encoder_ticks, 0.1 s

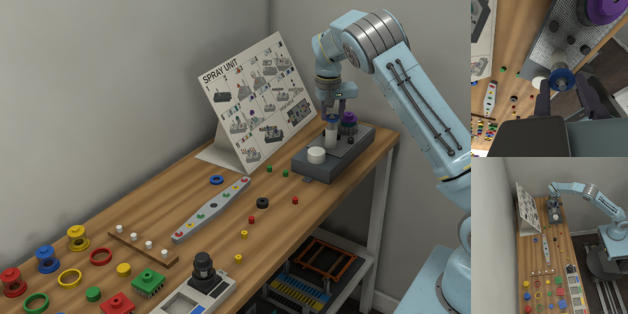R joints 8 45 -37 83 9 73 -25, 568 -289 147, 1 0 -100, -72 -69 -1, 36. Torso joints 481. Base. Camera -19 835 807, 53 -66 -53, -79 -61 -4
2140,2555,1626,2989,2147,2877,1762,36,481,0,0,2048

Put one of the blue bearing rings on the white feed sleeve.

2143,2568,1634,3002,2167,2846,1765,27,481,0,0,2048
